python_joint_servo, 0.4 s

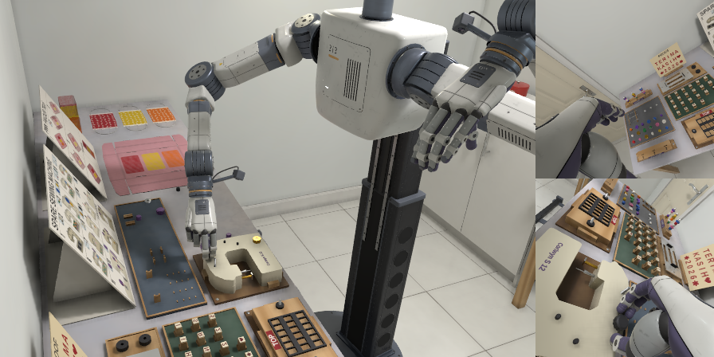R joints 57 36 -94 94 64 -33 -5, 483 -47 66, 0 -1 -100, 39 92 -1, 28, tips 14 25 124, 23 68 125, 6 68 125, -10 42 60, -22 40 54. L joints -49 74 100 122 96 -102 17, 321 472 535, 0 0 -100, -100 0 0, 96, tips 15 12 123, 21 -106 124, 4 -106 125, -13 -107 122, -28 -104 102. Torso joints 837. Base. Camera 939 921 859, -48 -74 -48, -85 53 4
right.servo_j([1.002, 0.625, -1.641, 1.638, 1.111, -0.583, -0.082])
right.gripper.move(0.028)
right.move_thumb(0.014, 0.025, 0.124)
right.move_index(0.023, 0.068, 0.125)
right.move_middle(0.006, 0.068, 0.125)
right.move_ring(-0.010, 0.042, 0.060)
right.move_little(-0.022, 0.040, 0.054)
left.servo_j([-0.861, 1.296, 1.741, 2.125, 1.678, -1.777, 0.289])
left.gripper.move(0.096)
left.move_thumb(0.015, 0.012, 0.123)
left.move_index(0.021, -0.106, 0.124)
left.move_middle(0.004, -0.106, 0.125)
left.move_ring(-0.013, -0.107, 0.122)
left.move_little(-0.028, -0.104, 0.102)
torso.move(0.837)
base.move(0.000, 0.000, 0.000)

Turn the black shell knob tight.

right.servo_j([1.048, 0.522, -1.614, 1.392, 1.781, -0.832, -1.141])
right.gripper.move(0.027)
right.move_thumb(0.015, 0.026, 0.124)
right.move_ring(-0.010, 0.041, 0.065)
right.move_little(-0.021, 0.039, 0.059)
left.servo_j([-0.861, 1.297, 1.741, 2.124, 1.678, -1.777, 0.290])
